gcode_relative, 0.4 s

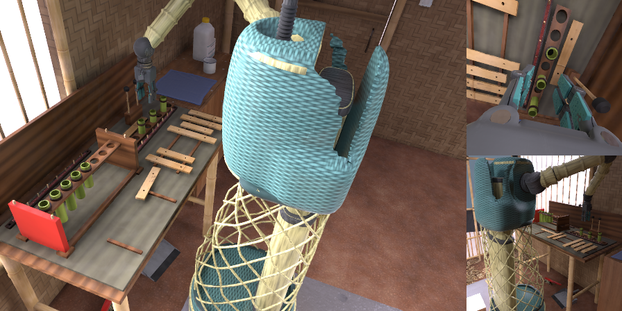R 647 -280 206, 1 0 -100, 100 -4 1, 47. Base. Camera -58 1007 1084, 16 -75 -64, -95 -28 10

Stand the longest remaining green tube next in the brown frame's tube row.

G91 G1 X-0.4 Y-106.9 Z-16.6 A0.0 B0.3 C0.0 S46.7
